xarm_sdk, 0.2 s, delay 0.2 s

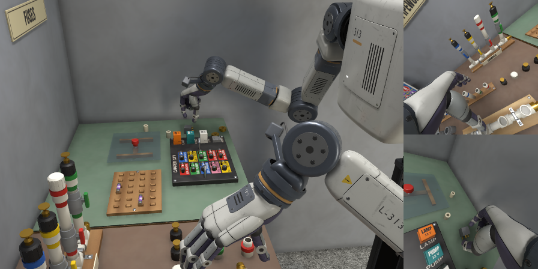R 461 -513 77, 4 2 -100, 55 -84 0, 23, tips 15 20 125, 15 73 126, 6 44 74, -10 40 66, -21 39 59. L 471 298 203, 0 1 -100, -100 0 0, 96, tips 15 12 123, 21 -106 124, 4 -106 125, -13 -107 122, -28 -104 102. Base. Camera 557 707 629, -10 -88 -46, -99 11 0
right.set_servo_cartesian([460.9, -512.6, 76.8, 179.7, -2.6, 33.2])
right.set_gripper_position(204)
right.move_thumb(14.9, 20.3, 124.6)
right.move_index(15.0, 73.2, 125.7)
right.move_middle(6.4, 43.5, 73.9)
right.move_ring(-9.9, 39.9, 65.8)
right.move_little(-21.2, 38.9, 59.4)
left.set_servo_cartesian([471.2, 297.9, 203.5, -180.0, 0.5, -90.0])
left.set_gripper_position(850)
left.move_thumb(15.0, 12.0, 123.1)
left.move_index(21.1, -105.7, 124.2)
left.move_middle(4.0, -106.2, 125.3)
left.move_ring(-12.5, -106.9, 121.5)
left.move_little(-28.1, -104.4, 102.2)
base.move(0.0, 0.0, 0.0)

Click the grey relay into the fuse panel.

right.set_servo_cartesian([469.9, -530.4, 62.0, 179.8, -0.6, -0.7])
right.set_gripper_position(202)
right.move_thumb(14.7, 20.1, 124.6)
right.move_index(14.8, 73.4, 125.7)
right.move_middle(6.4, 43.6, 74.1)
right.move_ring(-10.0, 40.0, 65.9)
right.move_little(-20.9, 38.9, 59.4)
left.set_servo_cartesian([471.2, 297.9, 203.5, -180.0, 0.4, -90.0])
base.move(0.0, -0.1, 0.0)
